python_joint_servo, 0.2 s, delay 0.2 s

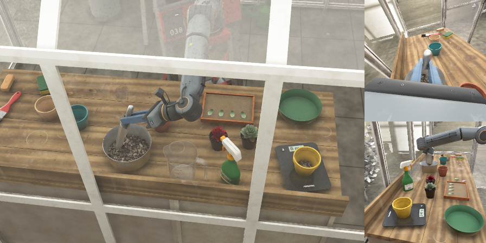R joints 30 52 52 -63 90 -55, 588 -581 194, -54 -72 -44, -67 68 -30, 17. Torso joints 567. Camera 1729 -769 1522, -60 22 -77, 38 92 -4
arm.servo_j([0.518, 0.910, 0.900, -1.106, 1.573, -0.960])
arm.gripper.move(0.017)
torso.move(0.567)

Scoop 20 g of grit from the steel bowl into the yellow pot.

arm.servo_j([0.488, 0.985, 0.898, -1.225, 1.600, -0.959])
arm.gripper.move(0.000)
